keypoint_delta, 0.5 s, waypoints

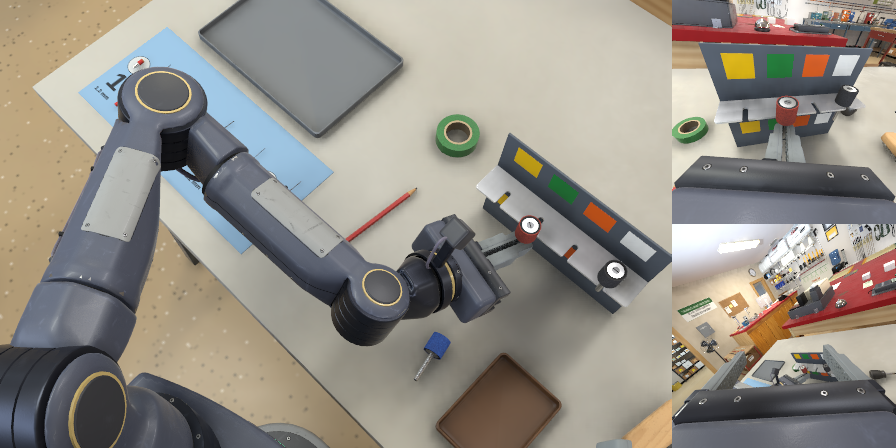R 201 454 31, 10 7 99, 90 42 -12, 110. L 185 761 316, 80 39 45, 49 0 -87, 5. Camera 1623, -4 91 42, 100 4 0

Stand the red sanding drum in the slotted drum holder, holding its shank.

R500500500500500500500500500 L514501513497500505502500497
